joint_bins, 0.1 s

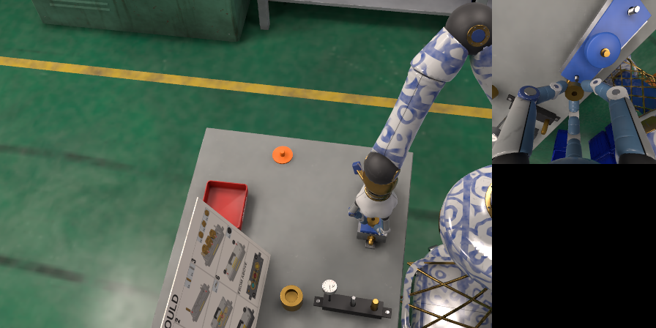R joints 39 38 57 134 -57 39 -124, 381 54 100, 0 -1 -100, -99 -10 0, 24, tips 0 -20 146, 18 10 146, -16 9 146. Torso joints 582. Base. Camera 417 793 1558, 17 -50 -85, -98 -19 -9

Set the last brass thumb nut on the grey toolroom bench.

116 129 126 120 134 132 143 16 128 128 128 128 128 128 128 128 128 128 128 128 128
